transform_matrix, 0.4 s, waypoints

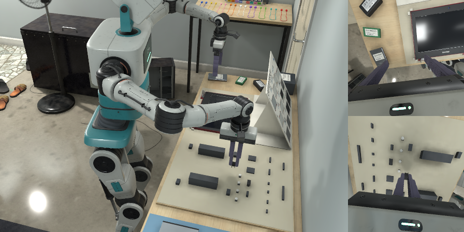R 515 -270 82, 0 0 -100, -98 17 0, 12. L 452 382 149, 0 0 -100, -17 -98 0, 128. Base. Camera 359 -1287 1003, -6 81 -58, 100 9 1
right matrix: -0.175 -0.985 0.004 0.515 -0.985 0.175 -0.004 -0.270 0.003 -0.004 -1.000 0.082; gripper: 0.012
left matrix: 0.985 -0.174 0.002 0.452 -0.174 -0.985 0.001 0.382 0.002 -0.002 -1.000 0.149; gripper: 0.128
base: 0.000 0.000 0.000

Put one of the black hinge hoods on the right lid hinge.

right matrix: -0.175 -0.985 0.000 0.450 -0.985 0.175 0.001 -0.138 -0.001 0.000 -1.000 0.081; gripper: 0.009
left matrix: 0.985 -0.173 0.003 0.452 -0.173 -0.985 0.002 0.382 0.003 -0.002 -1.000 0.149
